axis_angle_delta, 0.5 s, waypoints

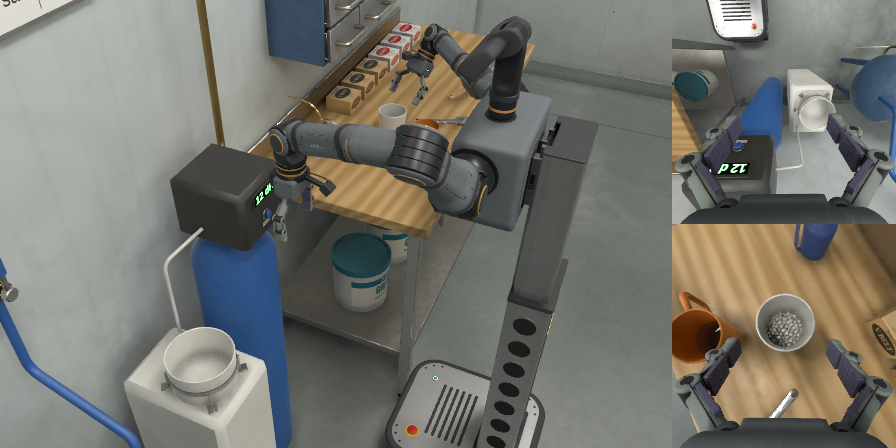R 496 -590 1026, 28 51 -82, 88 -48 1, 106. L 402 336 1193, 0 0 -100, 0 100 0, 106. Camera -183 1319 2135, 34 -69 -64, -90 -43 -1

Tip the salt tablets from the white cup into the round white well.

right position: 0.0 -0.1 -0.3; rotation: -0.09 0.44 -0.89 1.8
left position: 0.0 0.0 0.0; rotation: -0.93 -0.36 -0.03 0.1
